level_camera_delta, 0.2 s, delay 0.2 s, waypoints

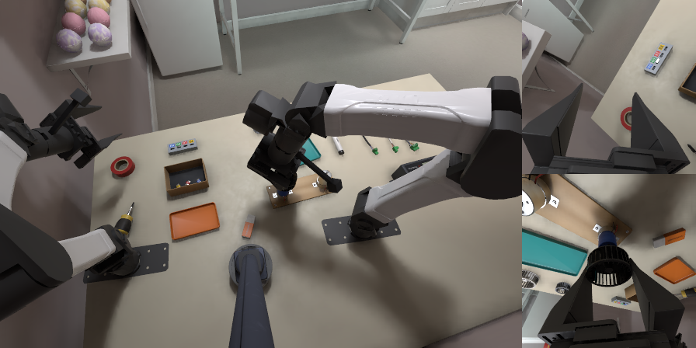R 60 533 291, -23 97 12, -44 0 -90, 59. L -376 453 405, 20 64 74, 54 56 -63, 75. Camera 628, 0 87 50, 100 0 0

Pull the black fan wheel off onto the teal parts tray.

R489507505504500508490
